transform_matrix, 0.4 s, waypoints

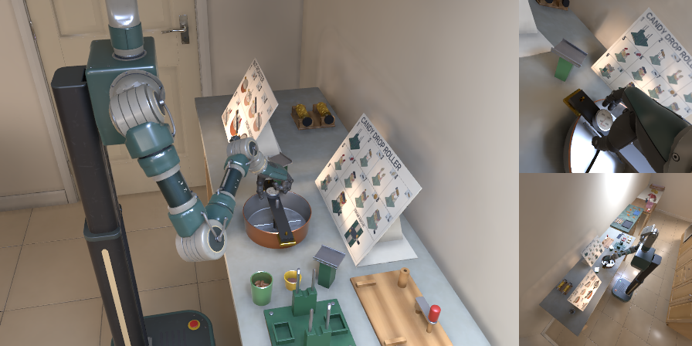R 419 40 95, 1 1 -100, 97 26 1, 62, tips 15 8 124, 24 85 126, 6 85 125, -10 40 66, -21 39 59. Base. Camera 143 -1172 1048, 15 80 -58, 98 -19 0
matrix: -0.258 0.966 0.011 0.419 0.966 0.258 0.012 0.040 0.009 0.014 -1.000 0.095; gripper: 0.062; thumb: 0.015 0.008 0.124; index: 0.024 0.085 0.126; middle: 0.006 0.085 0.125; ring: -0.010 0.040 0.066; little: -0.021 0.039 0.059
base: 0.000 0.000 0.000

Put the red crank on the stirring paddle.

matrix: -0.134 0.990 0.054 0.441 0.989 0.130 0.074 -0.007 0.066 0.063 -0.996 0.162; gripper: 0.060; thumb: 0.015 0.010 0.124; index: 0.024 0.084 0.126; middle: 0.006 0.084 0.125; little: -0.021 0.038 0.059
